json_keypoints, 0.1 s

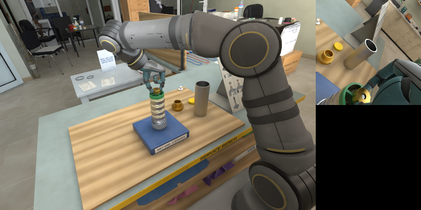R 460 68 1000, 1 0 -100, -12 -99 0, 11, tips 12 24 104, 13 56 105, 6 38 53. Base. Camera 7 295 1273, 74 -37 -56, -49 -87 -7
{"arm": {"points": [459.6, 68.2, 1120.0, 462.1, 83.1, 1000.0, 458.5, 52.6, 1000.0], "thumb": [12.3, 23.6, 103.9], "index": [13.3, 56.0, 105.3], "middle": [5.6, 37.9, 53.0]}, "base": [0.0, 0.0, 0.000]}

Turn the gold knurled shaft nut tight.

{"arm": {"points": [460.4, 67.2, 1120.7, 461.0, 77.3, 1000.7, 459.5, 57.3, 1000.7], "thumb": [13.3, 26.6, 102.9], "index": [13.3, 52.0, 104.3], "middle": [5.6, 37.5, 53.3]}, "base": [0.1, 0.1, 0.000]}
